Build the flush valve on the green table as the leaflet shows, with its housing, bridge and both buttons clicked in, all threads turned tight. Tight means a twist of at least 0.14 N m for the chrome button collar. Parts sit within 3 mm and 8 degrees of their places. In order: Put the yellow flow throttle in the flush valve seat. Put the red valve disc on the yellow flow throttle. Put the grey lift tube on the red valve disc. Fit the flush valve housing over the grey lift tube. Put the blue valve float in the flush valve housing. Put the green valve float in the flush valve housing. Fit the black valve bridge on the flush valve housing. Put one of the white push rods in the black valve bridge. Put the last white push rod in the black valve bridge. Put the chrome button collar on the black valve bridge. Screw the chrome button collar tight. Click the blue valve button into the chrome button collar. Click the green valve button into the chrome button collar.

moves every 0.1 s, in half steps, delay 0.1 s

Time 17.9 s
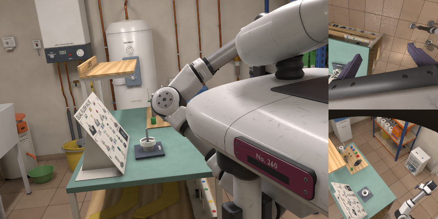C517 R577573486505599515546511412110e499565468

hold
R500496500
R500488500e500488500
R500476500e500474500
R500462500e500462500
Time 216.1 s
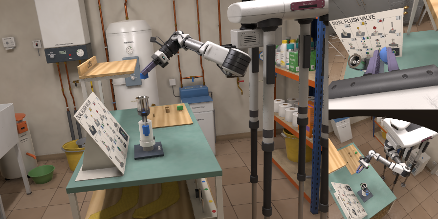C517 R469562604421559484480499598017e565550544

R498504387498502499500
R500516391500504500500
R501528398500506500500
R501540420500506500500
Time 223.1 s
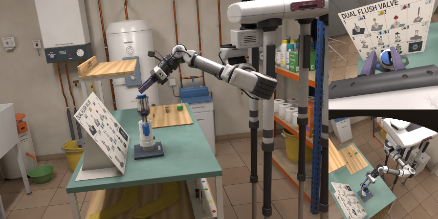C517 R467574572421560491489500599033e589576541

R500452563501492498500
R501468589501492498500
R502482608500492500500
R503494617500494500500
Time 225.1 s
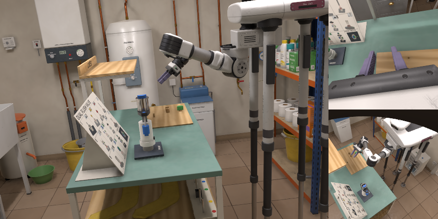C517 R485588677423561482478500598038e505532599

R553558591501506498500
R554558589501506498500
R556560586498506499500e491512636
R557564584500508500500e504504633
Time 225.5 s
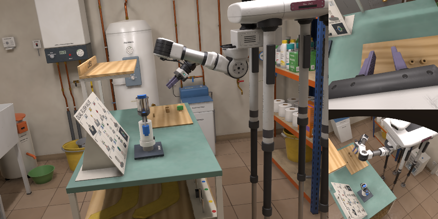C517 R496600695422561485481500598038e497538627

R555564583500510500500e508522624
R551570581500512500500e511538614
R548572575500512500500e522524609
R538570559500512500500e522520587
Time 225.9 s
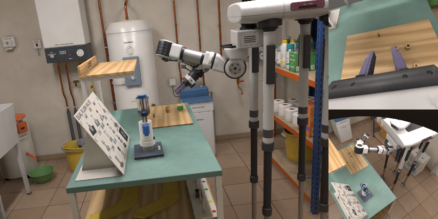C517 R507614712421560490488501599038e498542653

R526562542500512500500e515528561
R514548522
R506532510
R501514503
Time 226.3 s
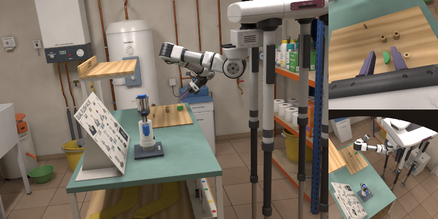C517 R512626720420560495494501600038e502547668

hold
hold
R500500500
R500502500
R498506499
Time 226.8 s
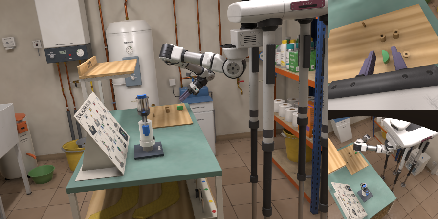C517 R512627720420560495494501600038e502548668

R496512500
R494522499500498500500
R489530499
R487536500
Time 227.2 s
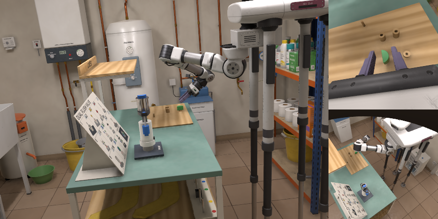C517 R511629720420560495494501600038e502550669

R487534500
R492524498
R496514500
R498506499
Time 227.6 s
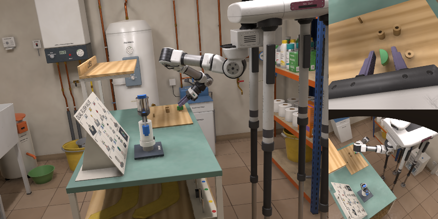C517 R509636720420560494493501600038e501554669

hold
R500500500502498501470
hold
R500500500500500500500
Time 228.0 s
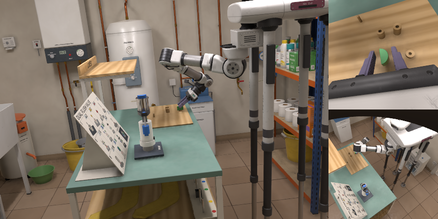C517 R509637720420560494493500600038e501554669

R500500500
hold
hold
hold
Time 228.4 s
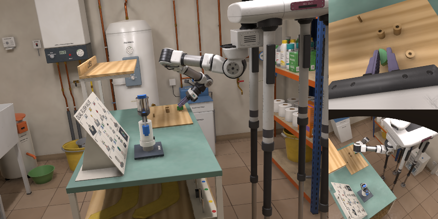C517 R509637720420560494493500600017e501555669

R500496500
R500490500
R500478500
R500468500
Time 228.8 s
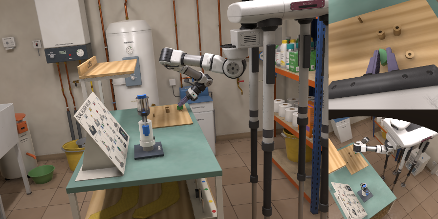C517 R509635720420560494493500600017e501554669

R500468500
R500476500
R498486499
hold
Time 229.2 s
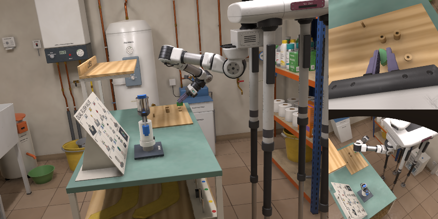C517 R509630720420560494493500600017e501550667

hold
R500498500
R500490500
R498478495500498500500
R491460482500492500500
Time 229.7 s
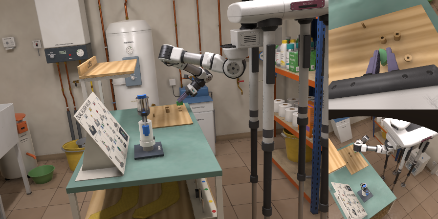C517 R509628720420560494493500600017e501549667

R481442466500488500500
R468430447500484500500e494444435
R459426429500484500500
R453428419500486500500
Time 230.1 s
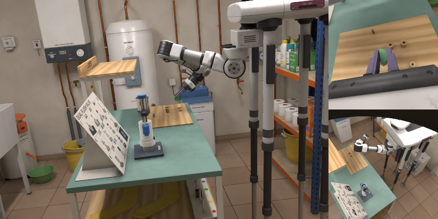C517 R505618714421560488485500599017e500542658

R452430416499490502500
R450432415499492502500
R452434416e509474373
R453436414500496500500e513486364
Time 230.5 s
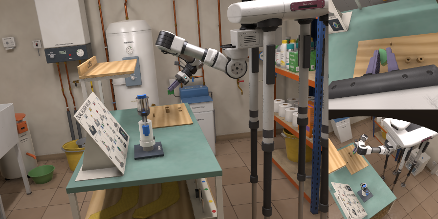C517 R495603696422560482478500598017e501529636

R453438410e522500361
R456438409499496502500e528508362
R456438407e543504367
R459440406
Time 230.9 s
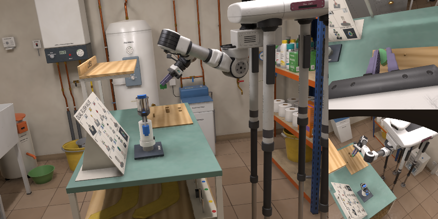C517 R486590678423561481476500597017e504528607

R463442404499498502500
R466446401
R468450397
R471452396
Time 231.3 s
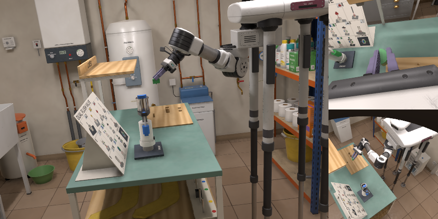C517 R478578658423561480475500597017e518528581

R474454394501498503500
R477456393
R481462390499500502500
R484466387
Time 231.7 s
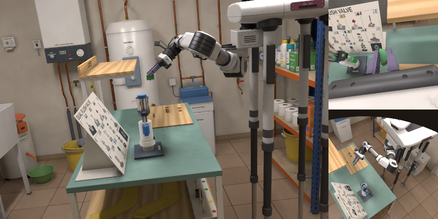C517 R472569636423560480474500597017e538533560

R487470386
R489474387
R491480386499502502500e604544462
R492486385499504502500e604542471
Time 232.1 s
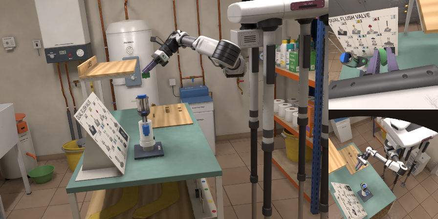C517 R469562613423560480475500597017e559543547

R494492386500508500500
R493502387498510499500
R494516394498514499500
R496532418500514500500
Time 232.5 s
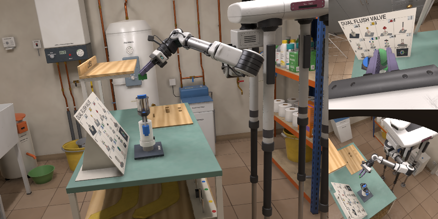C517 R467561589422560484480500598017e578554542

R496542445499510502500
R497540474499506502500
R499530493
hold
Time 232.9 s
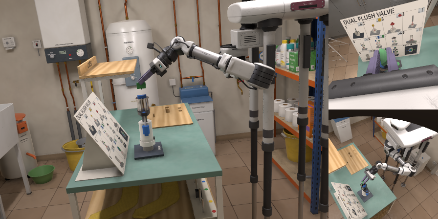C517 R466568576420560491488500599017e587566541

R501506503
hold
hold
hold
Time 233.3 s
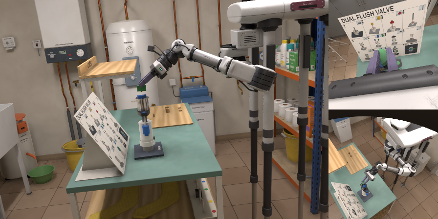C517 R467570577420560491488500599017e588567541

R498502499501500498500
R497506501
R497510501499500497500
R499510502
R499510502
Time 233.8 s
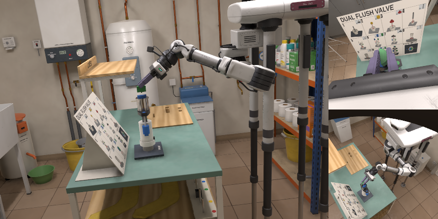C517 R466571577421561491488500599017e587567541

R500510500
R500512500
R500512500
R500512500
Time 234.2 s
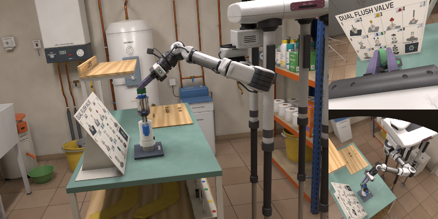C517 R466574577421561490488500599017e587568541

R501510498
R501510498
R501510498
R500510500
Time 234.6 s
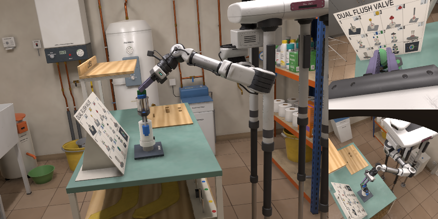C517 R466576576421561490488500599017e588570541

R500508500
hold
R500504500500500500517
hold
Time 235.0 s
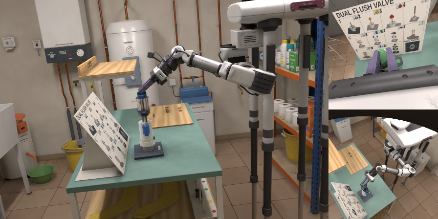C517 R466577576421561490488500599017e588571541

hold
hold
hold
hold
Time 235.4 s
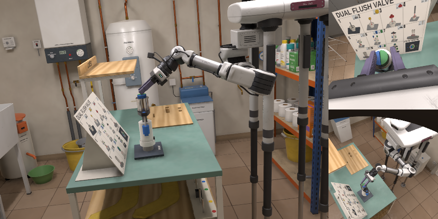C517 R466578576421561490488500599034e588571541

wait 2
R501496503
R501492503500500500466
R501494503
hold
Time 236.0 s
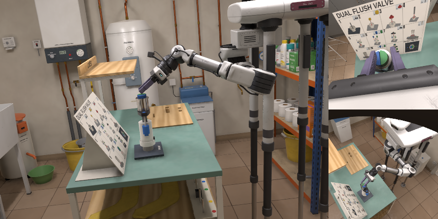C517 R466577577421561490488500599034e588571541

hold
hold
hold
hold
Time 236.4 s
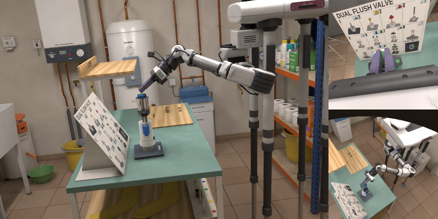C517 R466577577421561490488500599001e588571541

hold
hold
R500506500501500498500
R500512500
R500514500501500498500
